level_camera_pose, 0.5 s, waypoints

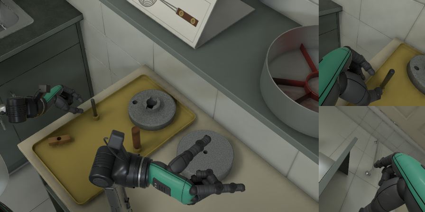R 112 667 404, 89 -2 45, 45 0 -89, 72, tips 15 -12 123, 16 105 124, 6 44 74, -10 40 66, -22 39 60. L -261 1013 833, 73 68 6, 11 -2 -99, 15, tips 15 -25 124, 15 -68 125, 7 -43 74, -10 -40 66, -21 -39 60. Base. Camera 1100, -1 77 63, 100 1 0
R528667351589498545545500411072t500500500i500500500m500500500r500500500l500500500 L435753458573568506511498401015t500500500i500500500m500500500r500500500l500500500 B500500500

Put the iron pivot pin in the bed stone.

R528667351589497545545500411072 L435756459571570507511499401017t500501500i500498500m500500501l500501500
